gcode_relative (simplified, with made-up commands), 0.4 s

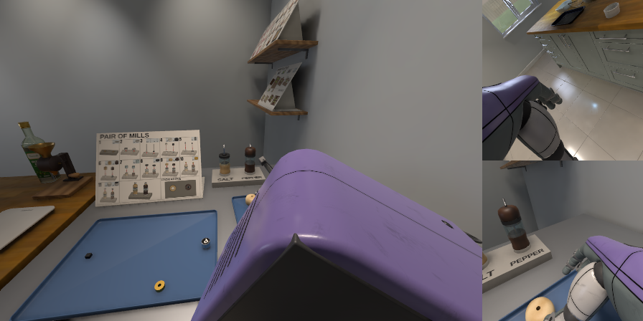R 191 -660 990, 59 -26 -76, -40 -91 0, 44, tips 15 6 124, 15 87 126, 6 43 74, -10 40 66. L 328 498 1136, 0 0 -100, -100 0 0, 96, tips 15 12 123, 21 -106 124, 4 -106 125, -13 -107 122. Base. Head -73 24. Camera 111 -88 1353, 26 -88 -40, -96 -29 0

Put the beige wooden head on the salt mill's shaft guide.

T1 G91 G1 X12.4 Y1.4 Z-22.9
